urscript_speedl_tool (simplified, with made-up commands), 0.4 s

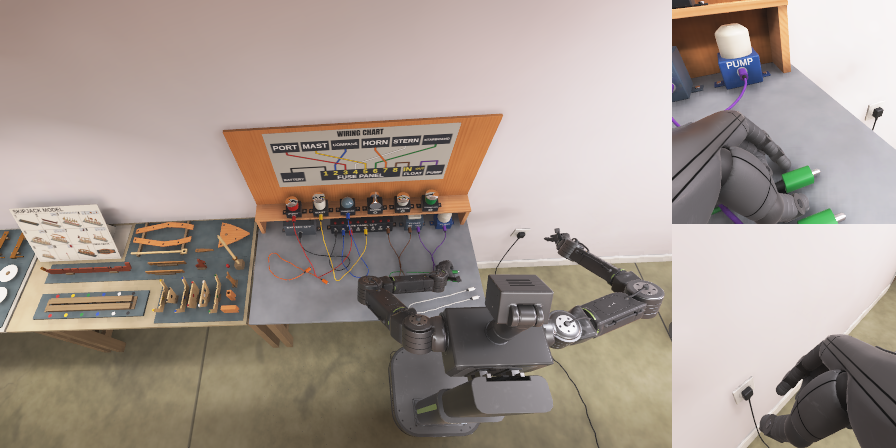R 856 1441 726, -33 81 48, 91 14 39, 12, tips 13 22 105, 13 57 106, 5 36 62, -9 33 56, -18 33 50. L 433 1525 609, 57 82 0, 0 0 -100, 15, tips 12 -20 105, 13 -58 105, 5 -37 63, -8 -34 55, -18 -32 50. Base. Camera 1538, -6 87 50, 100 6 0

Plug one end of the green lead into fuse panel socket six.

right: speedl(in_tool([0.000, 0.000, 0.000, 0.00, 0.00, 0.00]), a=5)
right: rq_move(218)
right: set_thumb([0.000, 0.000, 0.000])
right: set_index([0.000, 0.000, 0.000])
right: set_middle([0.000, 0.000, 0.000])
right: set_ring([0.000, 0.000, 0.000])
right: set_little([0.000, 0.000, 0.000])
left: speedl(in_tool([0.000, 0.000, 0.000, 0.00, 0.00, 0.00]), a=5)
left: rq_move(239)
left: set_thumb([0.001, -0.021, 0.000])
left: set_index([0.000, 0.016, 0.000])
left: set_middle([0.000, 0.000, 0.000])
left: set_ring([0.000, 0.000, 0.000])
left: set_little([0.000, 0.000, 0.000])
set_base([0.000, 0.000, 0.000])
